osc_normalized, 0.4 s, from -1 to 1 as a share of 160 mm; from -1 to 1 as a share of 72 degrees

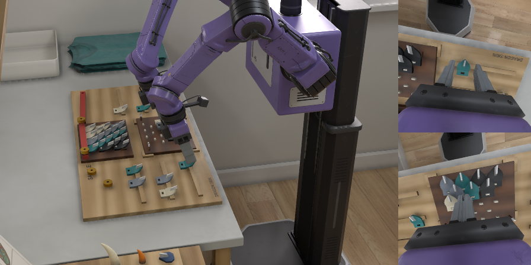R 419 -21 56, -29 0 -96, 1 100 0, 3. L 389 178 53, -29 0 -96, 2 100 0, 45. Base. Camera 707 1710 1044, -19 -84 -51, -98 22 0

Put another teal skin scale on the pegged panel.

[-0.006, 0.006, -0.014, 0.000, 0.000, 0.000, 1.00, -0.001, 0.002, -0.064, 0.000, 0.001, 0.007, 0.61, 0.000, 0.000, 0.000]
